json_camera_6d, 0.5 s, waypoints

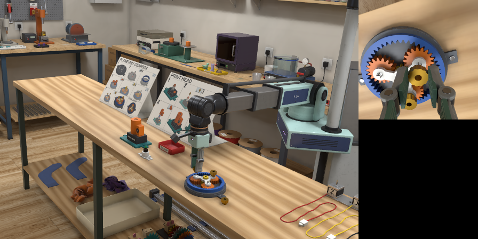R 64 171 1465, -5 95 32, -42 -31 86, 24. Base. Camera 707, 5 -95 -32
{"arm": {"position": [0.064, 0.171, 1.465], "rotation": [-0.908, 0.091, -0.409, -0.416, -0.309, 0.855], "gripper": 0.024}, "base": [0.000, 0.000, 0.000]}

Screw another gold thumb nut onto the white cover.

{"arm": {"position": [0.065, 0.179, 1.468], "rotation": [-0.889, 0.104, -0.445, -0.455, -0.305, 0.837], "gripper": 0.000}, "base": [0.000, 0.000, 0.000]}
